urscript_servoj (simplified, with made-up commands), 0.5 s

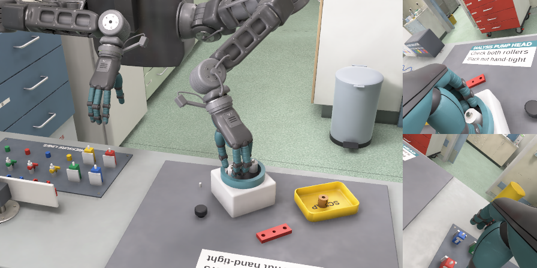R joints 107 11 -93 107 -111 90 -83, 451 90 177, 0 0 -100, 100 0 0, 96, tips 15 -12 123, 21 106 124, 4 106 125, -13 107 122. L joints -39 125 26 105 72 -68 98, 559 439 115, 0 0 -100, -61 -79 0, 27, tips 15 -25 124, 24 -67 126, 7 -68 125, -10 -40 63. Torso joints 275. Camera 1470 642 753, -83 -25 -50, -27 96 -3
right: servoj([1.8601, 0.1861, -1.6152, 1.8723, -1.9381, 1.5711, -1.4472])
right: rq_move(0)
right: set_thumb([0.015, -0.012, 0.123])
right: set_index([0.021, 0.106, 0.124])
right: set_middle([0.004, 0.106, 0.125])
right: set_ring([-0.013, 0.107, 0.122])
left: servoj([-0.6766, 2.1811, 0.4602, 1.8410, 1.2647, -1.1793, 1.7163])
left: rq_move(182)
left: set_thumb([0.015, -0.025, 0.124])
left: set_index([0.024, -0.067, 0.126])
left: set_middle([0.007, -0.068, 0.125])
left: set_ring([-0.010, -0.040, 0.063])
set_torso([0.275])

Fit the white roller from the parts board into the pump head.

left: servoj([-0.6352, 2.1805, 0.4722, 1.8253, 1.3059, -1.2089, 1.6652])
left: rq_move(153)
left: set_thumb([0.015, -0.020, 0.124])
left: set_index([0.024, -0.073, 0.125])
left: set_middle([0.007, -0.074, 0.125])
left: set_ring([-0.010, -0.040, 0.065])
